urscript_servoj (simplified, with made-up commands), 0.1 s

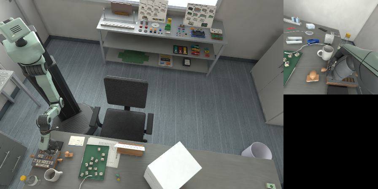R joints 23 4 132 -7 -95 38, 531 -181 144, 28 18 -94, 54 -84 0, 7, tips 20 38 148, 22 74 150, 8 54 76, -13 52 68. Torso joints 578. Base. Camera 1165 103 1500, -43 35 -84, 57 82 5
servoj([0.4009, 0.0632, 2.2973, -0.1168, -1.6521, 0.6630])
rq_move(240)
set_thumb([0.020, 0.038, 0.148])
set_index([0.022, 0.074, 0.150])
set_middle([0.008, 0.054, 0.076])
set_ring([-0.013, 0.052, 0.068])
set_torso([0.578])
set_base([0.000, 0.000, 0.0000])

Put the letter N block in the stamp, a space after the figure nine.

servoj([0.5730, 0.0603, 2.2469, 0.0544, -1.5894, 0.4662])
rq_move(255)
set_thumb([0.021, 0.049, 0.145])
set_index([0.023, 0.063, 0.147])
set_middle([0.008, 0.053, 0.077])
set_base([0.000, 0.000, -0.0003])
